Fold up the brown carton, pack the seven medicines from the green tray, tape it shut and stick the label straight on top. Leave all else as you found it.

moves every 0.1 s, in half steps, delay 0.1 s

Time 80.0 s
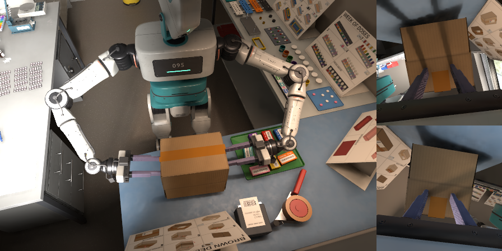C557 R465734352598517507490520597060e363689403 L532734361403517485511480403060e611691437

R509480506446494489500 L493476497446500496500
R507488507446494489500 L493484497446500499500
R507496507446494489500 L492494496444500500500
R507506507446494489500 L492502496443502499500
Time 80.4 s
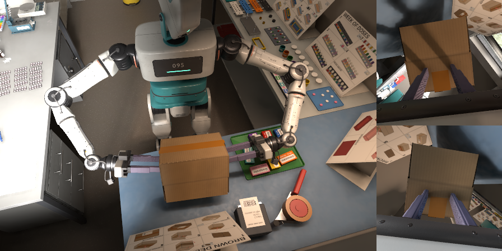C557 R465730352599512503491556582060e361691407 L532730361403512481509444418060e613692441

R507512507446492489500e509522496 L492508496444504498500
R509514506444492490500 L492510496446504499500
R509514506444490490500 L492510496444506500500
R509516506444490490500 L492508496444508500500
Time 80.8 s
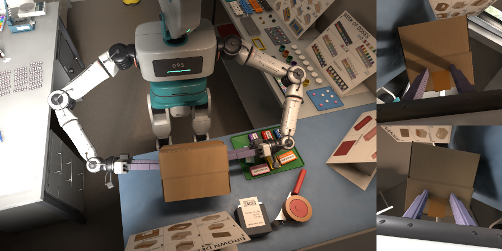C557 R466732352600505503495585553060e361695407 L532733360402506481505415447060e611697441

R509516506445490492500 L492508496444508500500
R509516506445490492500 L490508497444508500500e483522480
R508516504444490493500 L490508497444508498500
R508516504445490495500 L490508497444510498500
